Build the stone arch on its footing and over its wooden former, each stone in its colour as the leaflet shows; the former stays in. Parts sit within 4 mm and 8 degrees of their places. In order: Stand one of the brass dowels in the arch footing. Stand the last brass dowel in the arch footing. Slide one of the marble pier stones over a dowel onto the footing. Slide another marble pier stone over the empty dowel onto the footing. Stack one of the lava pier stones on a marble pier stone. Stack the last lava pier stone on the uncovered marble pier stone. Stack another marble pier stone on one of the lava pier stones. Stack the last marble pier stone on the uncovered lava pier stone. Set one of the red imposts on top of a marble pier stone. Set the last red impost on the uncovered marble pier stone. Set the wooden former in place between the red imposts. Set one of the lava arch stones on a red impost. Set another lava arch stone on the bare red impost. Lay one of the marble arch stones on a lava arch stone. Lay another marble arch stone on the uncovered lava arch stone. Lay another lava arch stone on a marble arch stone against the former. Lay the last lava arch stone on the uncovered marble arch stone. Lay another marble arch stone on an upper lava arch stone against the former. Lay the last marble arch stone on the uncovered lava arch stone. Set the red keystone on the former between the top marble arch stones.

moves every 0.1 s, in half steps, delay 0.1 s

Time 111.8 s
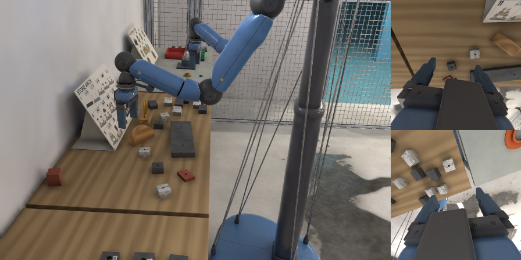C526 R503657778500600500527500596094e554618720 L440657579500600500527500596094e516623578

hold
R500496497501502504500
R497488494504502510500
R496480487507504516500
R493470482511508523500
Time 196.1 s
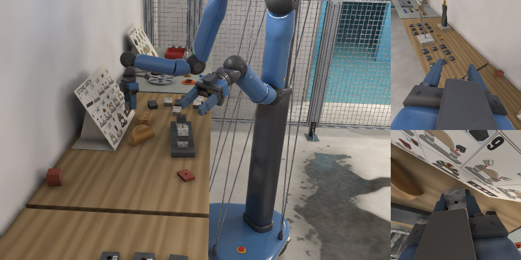C526 R426680676501600500440500580043e503630695 L499614514440538430424500565062e579634607

hold
hold
hold
R514490494500504500500
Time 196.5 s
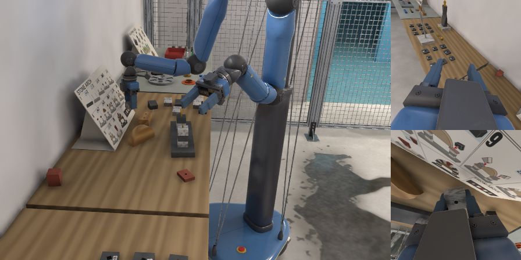C526 R427680676500600499440501580043e504630695 L499614515440538430424500565062e579634608

R534480491500510500500
R558472487500518500500
R576464480500524500500
R592462476500528500500
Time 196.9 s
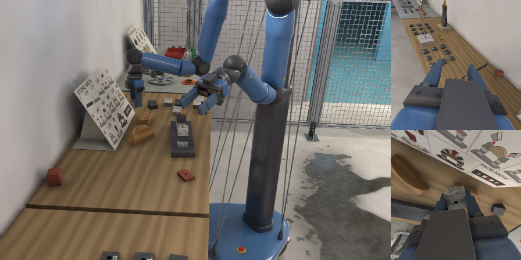C526 R435676674500600500449500586043e509632696 L498614515440538430424500565062e579634608

R597466473500530500500
R602474471500530500500
R602480471497530500500
R596488474497530500500
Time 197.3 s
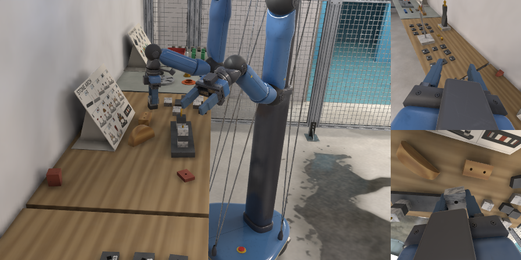C526 R457669668499600500469500595043e525634700 L499614515440538430424500565062e579634608

R588494477499528499500
R576500480500524497500
R562504483501520496500
R544504487500514497500
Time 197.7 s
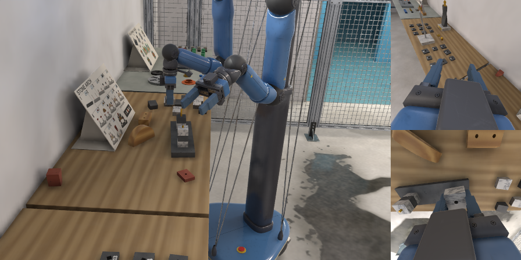C526 R475668663499600500489500599043e537633707 L499614515440538430424500565062e579634608

R530504490499508499500
R516502496499504499500
R506500500
hold
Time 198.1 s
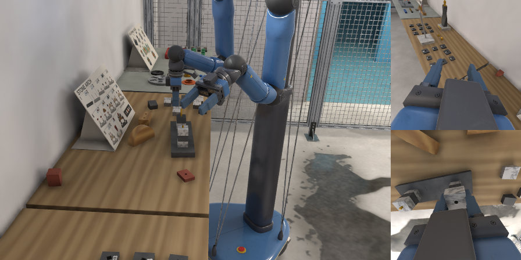C526 R481669662500600500494500600043e540632711 L499614515440538430424500565062e579634608

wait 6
R501498499
hold
hold
hold
R510502499
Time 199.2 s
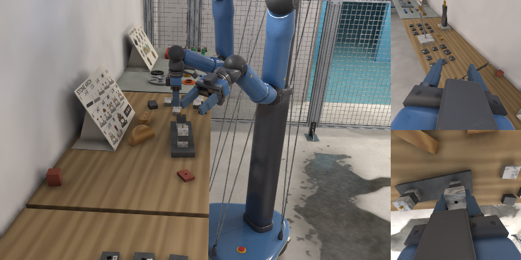C526 R481669661500600500494500600043e540632711 L499614515440538430424500565062e579634608

R517504497
R521506499
R521506499
R520504497500498500500
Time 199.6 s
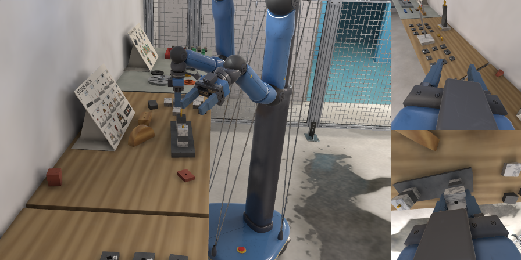C526 R484670661500600500494500600043e541632713 L499614515440538430424500565062e579634608

R518506499
R511510500
R503512500
R500514500
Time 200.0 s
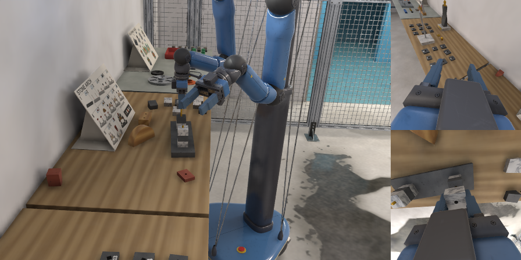C526 R488672661500600500493500600043e543631716 L499614515440538430424500565062e579634608

R500514500
R500508500
hold
hold
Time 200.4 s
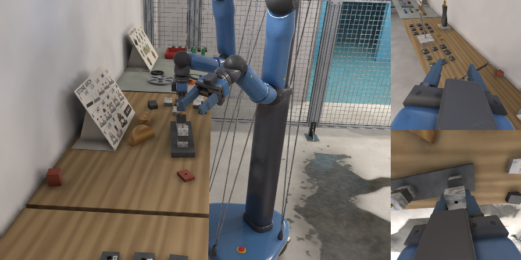C526 R488674661500600500493500600043e543631716 L499614515440538430424500565062e579634608

R503508500
R503520500
R501528501
R501528501
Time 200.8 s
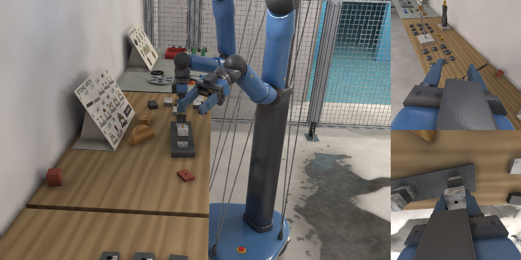C526 R488677661500600500493500600043e543631717 L499614515440538430424500565062e579634608

R500522500
R501516499500500500519
R501508499
hold
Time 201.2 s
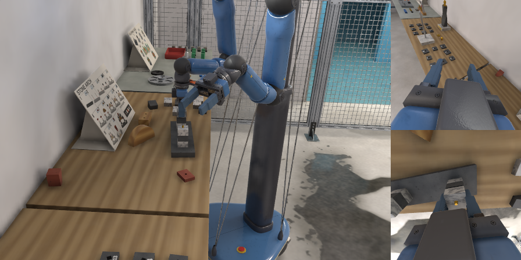C526 R488682661500600500493500600043e544631717 L499614515440538430424500565062e579634608

hold
hold
hold
hold
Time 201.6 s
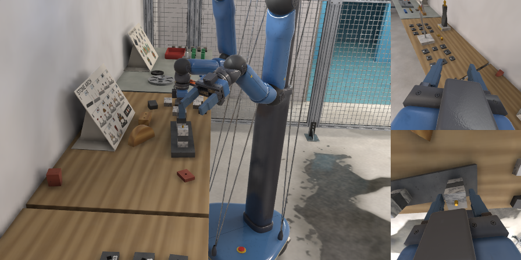C526 R488682661500600500493500600062e544631718 L499614515440538430424500565062e579634608

hold
R499484501
R497466506500500500520
R487450518
R475442537500500503500
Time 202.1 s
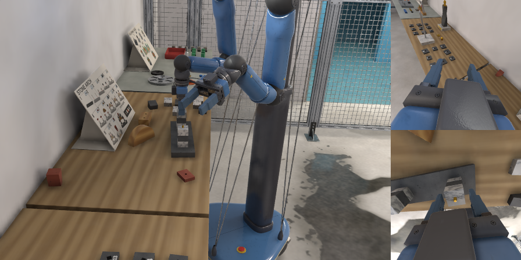C526 R487677662500600500493500600062e544631717 L499614515440538430424500565062e579634608

R458456560501500504500
R445478578500500506500
R438494585500500506500
R438502585501500507500
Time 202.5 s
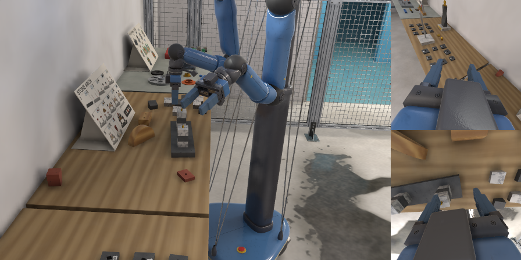C526 R477669676497600499493501600082e548631712 L499614515440538430424500565062e579634608

R434506584501500507500
R431508581501500507500
R428508578501500507500
R425510578501500507500
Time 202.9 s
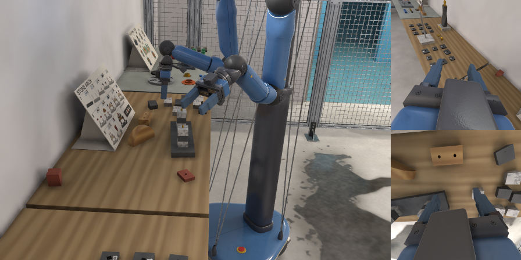C526 R463670694492600498493501600082e545632703 L499614515440538430424500565062e579634608

R422512575503500508500
R421512571503500508500
R418512568501500507500
R415512565501498507500
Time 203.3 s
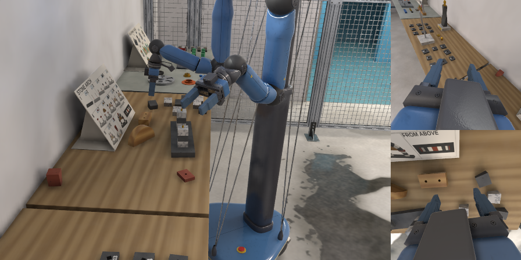C526 R446673710487599499493501600082e532634700 L499614515440538430424500565062e579634608

R413514563501498507500
R411516558501500507500
R410516557501500507500
R410516554500500506500
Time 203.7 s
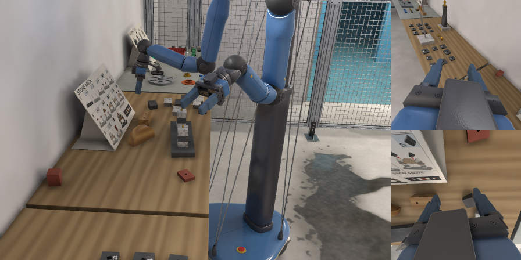C526 R427676723483598498492500600082e515633704 L499614515440538430424500565062e579634608

R408516550499500507500
R405518547500500508500
R405522544501500507500
R408530541501500507500
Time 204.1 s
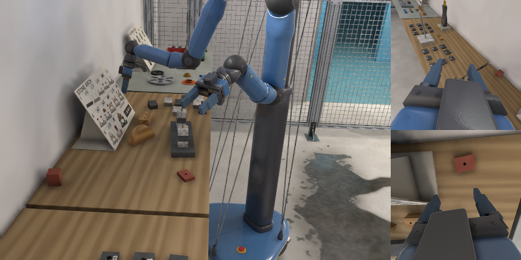C526 R406680734478598498492500600082e498628710 L499614515440538430424500565062e579634608

R422544533500500506500
R442556524500500506500
R468552513
R487540504
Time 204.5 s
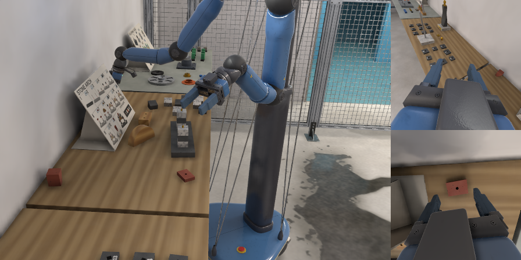C526 R391690741475597498492500600082e482620716 L499614515440538430424500565062e579634608

R497522500
hold
R501500499
hold
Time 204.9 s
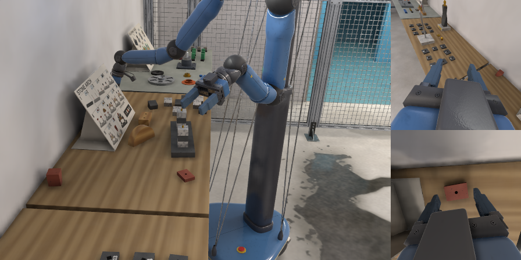C526 R390694741474597498492500600082e479618717 L499614515440538430424500565062e579634608

hold
hold
R499514501
R497530500
R497536500
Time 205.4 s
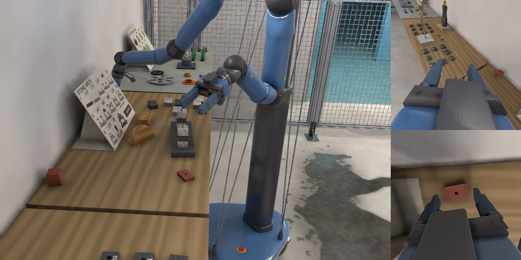C526 R390697741474597498492500600082e479618717 L499614515440538430424500565062e579634608

R499534499
R500520500
hold
hold
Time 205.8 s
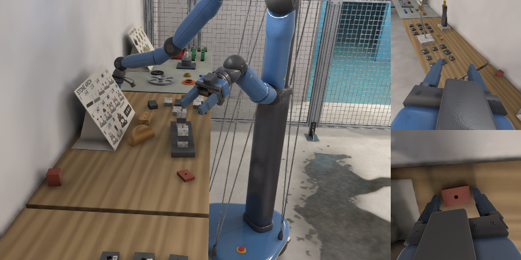C526 R390703741474597498492500600082e475615718 L499614515440538430424500565062e579634608

R500498500500500500473
hold
R500500500
hold
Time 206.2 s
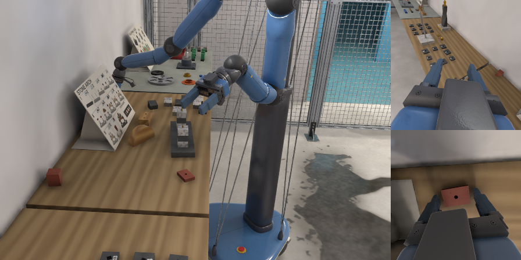C526 R390702741474597498492500600082e475615719 L499614515440538430424500565062e579634608

hold
hold
hold
hold
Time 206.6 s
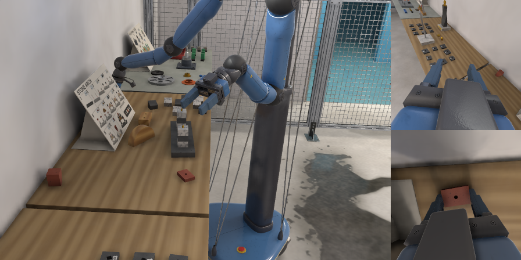C526 R390702741474597498492500600064e475615719 L499614515440538430424500565062e579634608

hold
hold
R500482500
R501464499
R514444494
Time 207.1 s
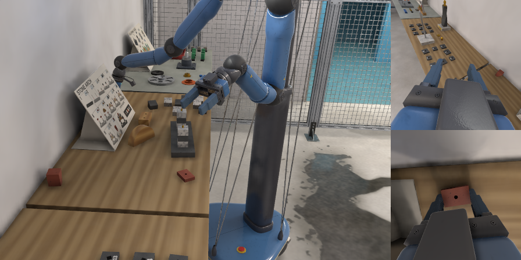C526 R390700741474597498492500600064e476616718 L499614515440538430424500565062e579634608

R531430486
R554432474
R575446464
R588462457
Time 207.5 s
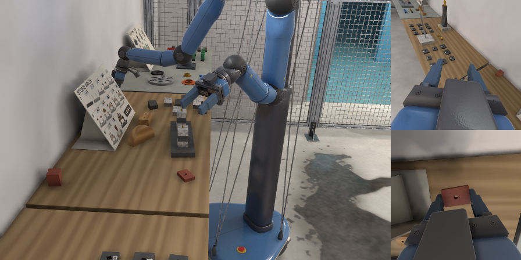C526 R399686737474597498492500600064e487624714 L499614515440538430424500565062e579634608

R590474454
R589480450
R587480446
R586480442499502499500
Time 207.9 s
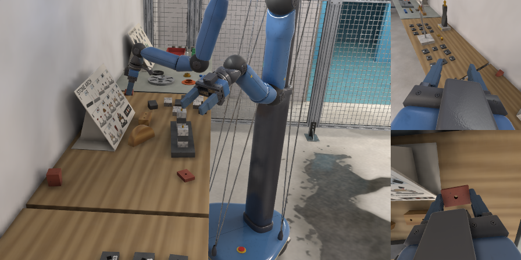C526 R418680727474597498492500600064e507631707 L499614515440538430424500565062e579634608

R585482440
R583484436
R580484433
R578484430
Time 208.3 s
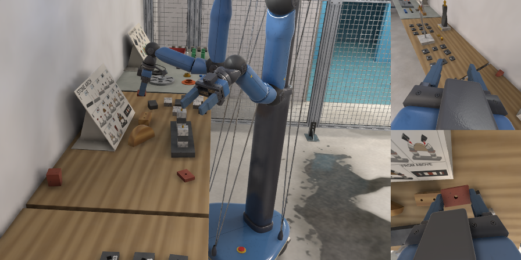C526 R437676713474597499493500600064e527634701 L499614515440538430424500565062e579634608

R578486428
R573488426
R570488423
R569488422
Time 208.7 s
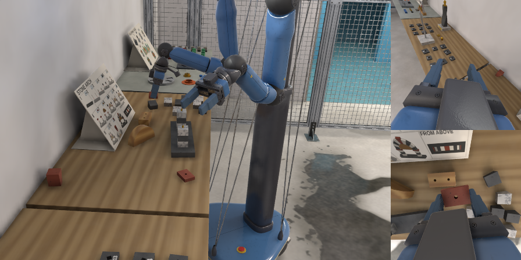C526 R453672697474597499493499600064e545632701 L499614515440538430424500565062e579634608

R569488419
R565490418
R562492418
R558492422
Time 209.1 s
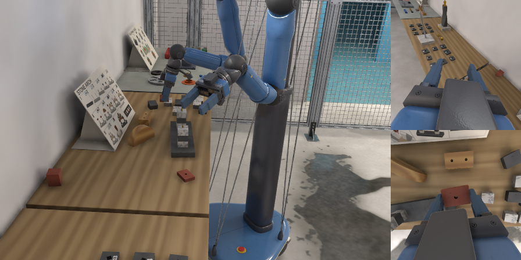C526 R468670680474597499493499600064e554629711 L499614515440538430424500565062e579634608

R551494429
R541496439499500499500
R534496449
R525498460
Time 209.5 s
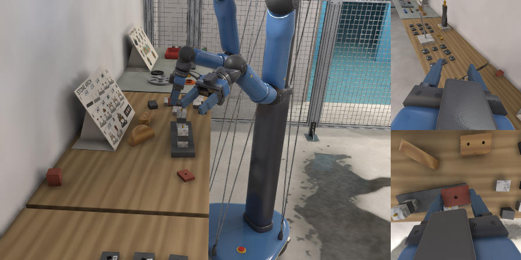C526 R478668666474597499493500600064e549629722 L499614515440538430424500565062e579634608

R517498472
R508498486
hold
hold
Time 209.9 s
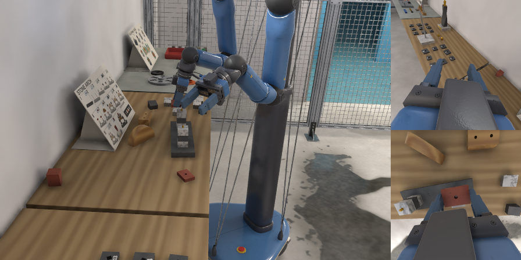C526 R481668661475597498493500600064e545630723 L499614515440538430424500565062e579634608

hold
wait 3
R510502499
R517506500
R520506500
